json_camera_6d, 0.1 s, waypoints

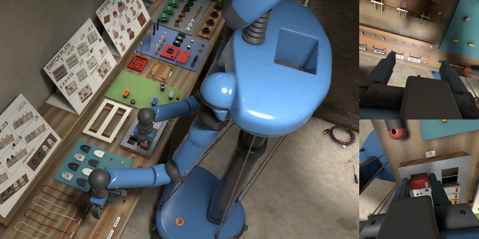R -171 121 1699, -11 60 79, -93 -34 12, 43. L -316 349 1438, -12 60 79, 28 -74 61, 94. Base. Camera 1508, 11 -60 -79
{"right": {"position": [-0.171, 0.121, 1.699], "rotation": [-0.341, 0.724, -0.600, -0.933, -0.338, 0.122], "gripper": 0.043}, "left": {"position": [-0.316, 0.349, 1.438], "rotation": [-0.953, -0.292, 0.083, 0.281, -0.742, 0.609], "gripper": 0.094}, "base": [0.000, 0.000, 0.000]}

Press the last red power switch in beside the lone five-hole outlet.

{"right": {"position": [-0.173, 0.129, 1.711], "rotation": [-0.357, 0.718, -0.598, -0.927, -0.350, 0.134], "gripper": 0.034}, "left": {"position": [-0.316, 0.349, 1.438], "rotation": [-0.953, -0.292, 0.083, 0.281, -0.742, 0.609], "gripper": 0.094}, "base": [0.000, 0.000, 0.000]}
